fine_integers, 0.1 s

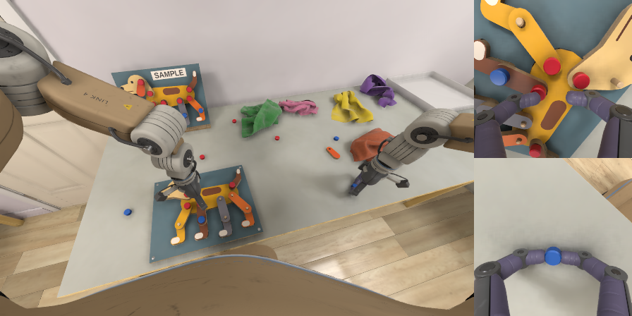R 366 -444 -3, 0 0 -100, -74 67 0, 14, tips 0 -16 129, 0 15 129. L 304 136 44, 0 0 -100, 76 65 -1, 31, tips 0 24 130, 0 -23 131. Base. Head 0 53. Camera 98 -2 553, 59 0 -80, 0 -100 0
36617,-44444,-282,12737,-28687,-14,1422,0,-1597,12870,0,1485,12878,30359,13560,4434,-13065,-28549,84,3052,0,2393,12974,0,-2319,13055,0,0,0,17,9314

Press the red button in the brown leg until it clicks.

36560,-44475,-282,12736,-28689,-18,0,0,-457,12225,0,-235,11946,30316,13556,3229,-13101,-28607,-2,3032,0,2417,13000,0,-2342,13087,-4,23,-6,35,9308
